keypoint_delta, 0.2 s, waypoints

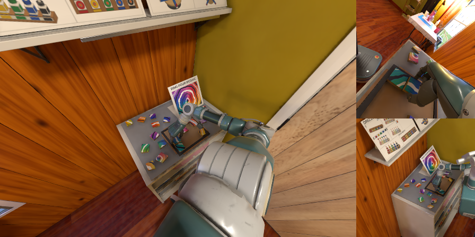R -13 649 385, -3 100 -1, -81 -3 -59, 27, tips 16 17 124, 15 75 126, 7 45 63, -10 43 56, -22 41 51. Base. Head -53 49. Camera 1557, 0 76 65, 100 0 0

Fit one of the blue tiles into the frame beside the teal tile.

R499508500490500490514501509t501509499i501491499m500500500r500500500l501499501 B499500500 E500499
